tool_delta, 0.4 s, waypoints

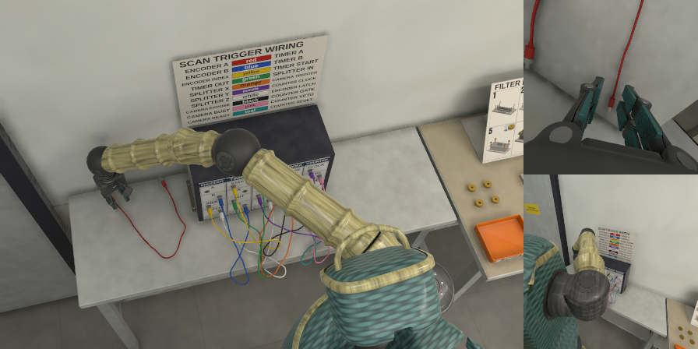R -412 1670 852, 0 100 1, -79 1 -62, 34. Base. Camera 1729, 3 87 49, 100 -3 0

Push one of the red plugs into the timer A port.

R499502505500500498500 B500500500
